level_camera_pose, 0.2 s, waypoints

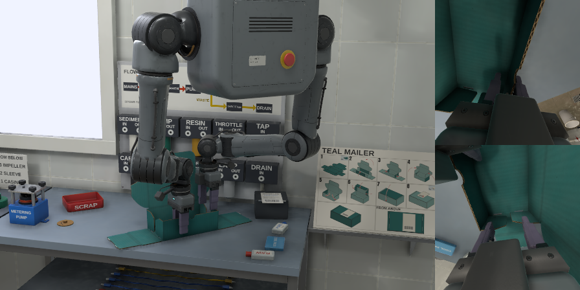R -27 650 1877, 0 100 1, -55 -1 83, 61. L -117 696 1757, 0 100 0, 55 0 -84, 30. Base. Camera 731, 0 23 97, 100 -1 0
R493662719500600501445499583061 L471674689500600500555500416030 B500500500

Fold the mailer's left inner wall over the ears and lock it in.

R494665718500600500445500584062 L471674689500600500556500417030
